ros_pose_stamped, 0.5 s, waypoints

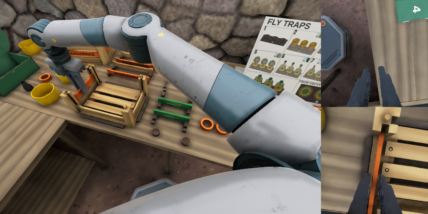R 665 188 73, 0 0 -100, -57 -82 0, 18. L 381 436 218, 0 0 -100, 57 82 0, 18. Base. Head -18 54. Camera 124 -19 559, 55 -19 -81, -32 -95 0
right_pose: {position: {x: 0.6650, y: 0.1878, z: 0.0729}, orientation: {x: -0.955, y: 0.297, z: 0.000, w: 0.002}}
right_gripper: {position: 0.0178}
left_pose: {position: {x: 0.3813, y: 0.4360, z: 0.2183}, orientation: {x: -0.296, y: -0.955, z: 0.000, w: 0.001}}
left_gripper: {position: 0.0181}
base: {forward: 0.0000, left: 0.0000, turn_left: 0.000}
head: {pan: -0.323, tilt: 0.948}

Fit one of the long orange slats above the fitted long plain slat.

right_pose: {position: {x: 0.6580, y: 0.1723, z: 0.1218}, orientation: {x: -0.955, y: 0.297, z: 0.000, w: 0.002}}
left_pose: {position: {x: 0.3817, y: 0.4358, z: 0.2185}, orientation: {x: -0.296, y: -0.955, z: 0.000, w: 0.001}}
base: {forward: -0.0001, left: 0.0000, turn_left: 0.000}
